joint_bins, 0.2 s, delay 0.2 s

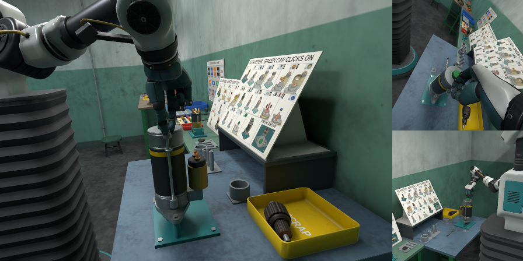R joints 55 42 47 62 -111 -89, 489 -502 252, 0 0 -100, 28 96 0, 8, tips 15 35 124, 24 57 126, 6 58 125, -10 40 66, -21 39 60. Torso joints 445. Base. Camera 461 -973 361, 18 95 -25, 98 -20 -7

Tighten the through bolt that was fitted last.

128 128 128 128 128 128 8 128 125 128 128 129 128 128 126 128 128 128 128 128 128 128 128 128 128 128
